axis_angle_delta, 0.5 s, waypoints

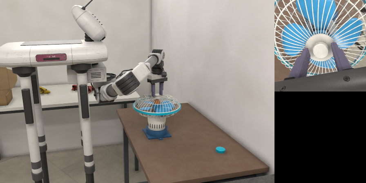R 534 -59 251, 0 0 -100, -94 -33 0, 44. Base. Camera 56 -1466 710, 24 93 -29, 97 -25 -1

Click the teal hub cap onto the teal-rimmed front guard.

position: 3.8 -5.1 3.0; rotation: 0.19 -0.33 0.92 0.2; gripper: 7.1
base: 0.0 0.0 0.0
